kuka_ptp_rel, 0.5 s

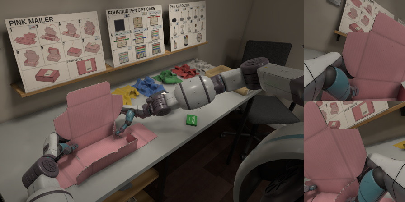R joints 95 42 -105 85 47 1 98, 819 -48 38, -1 83 -56, 100 1 0, 35, tips 21 19 153, 29 75 155, 6 75 155. L joints 47 32 -24 84 84 -34 7, 827 152 46, 14 -82 -56, -97 -2 -23, 0, tips 20 -48 152, 26 -67 154, 4 -62 153. Torso joints 476. Base. Camera 109 525 763, 55 -65 -52, -72 -69 10

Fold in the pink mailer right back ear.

R: GRIP(18.0)
R: SET_thumb({thumb_x 0.7, thumb_y 9.5, thumb_z -0.7})
R: SET_index({index_x 0.0, index_y -5.6, index_z -1.4})
R: SET_middle({middle_x 0.0, middle_y -4.6, middle_z -1.6})
